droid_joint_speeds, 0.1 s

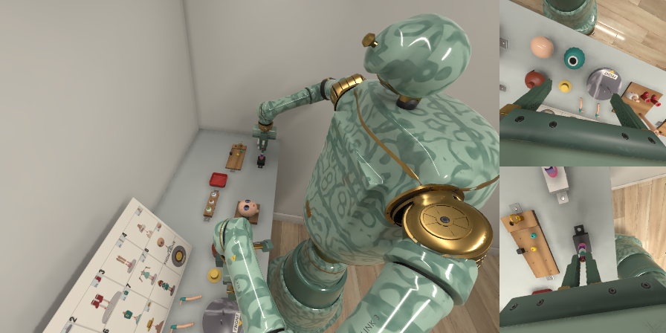R joints -30 67 8 115 88 -92 -35, 265 -457 950, 0 0 -100, -99 14 0, 12. L joints 64 44 -83 115 100 -106 104, 371 178 1006, -1 0 -100, 0 100 0, 110. Torso joints 473. Base. Camera 359 430 1675, -3 -72 -70, -100 -1 5

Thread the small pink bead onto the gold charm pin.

[0.00, -0.01, -0.01, -0.01, -0.01, 0.01, -0.01, 0.72, 0.00, 0.00, 0.00, 0.00, 0.00, 0.00, 0.00, 0.00, 0.000, 0.000, 0.000, 0.00]
